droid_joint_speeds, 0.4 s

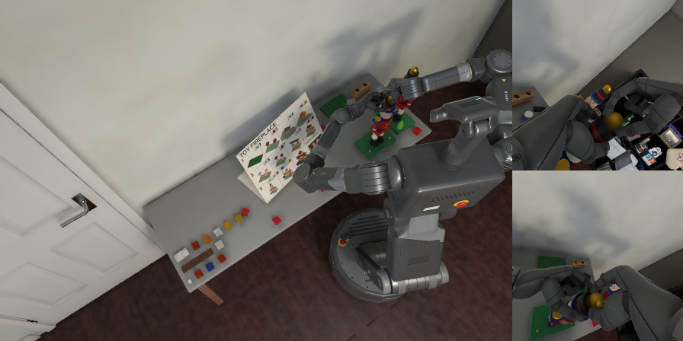R joints 101 17 -94 114 63 -97 108, 422 -5 366, 1 1 -100, 98 -22 1, 21, tips 12 27 124, 25 62 125, 7 65 125, -10 43 56, -22 42 51. L joints 29 36 -42 101 117 -34 18, 425 -2 327, -35 -94 -6, -94 35 0, 26, tips 14 -18 124, 14 -73 125, 6 -45 63, -10 -43 55, -22 -42 50. Torso joints 384. Base. Camera -483 598 1684, 46 0 -89, -15 -99 -8

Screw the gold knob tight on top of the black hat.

[0.00, 0.00, 0.00, 0.00, 0.00, 0.00, 0.00, 0.91, -0.025, -0.069, 0.024, 0.007, 0.035, 0.012, 0.004, 0.045, 0.018, 0.000, 0.000, 0.000, 0.000, 0.000, 0.000, 0.00, 0.00, 0.00, 0.00, 0.00, 0.00, 0.00, 0.89, 0.000, 0.000, 0.000, 0.000, 0.000, 0.000, 0.000, 0.000, 0.000, 0.000, 0.000, 0.000, 0.000, 0.000, 0.000, 0.000, 0.000, 0.000, 0.000]
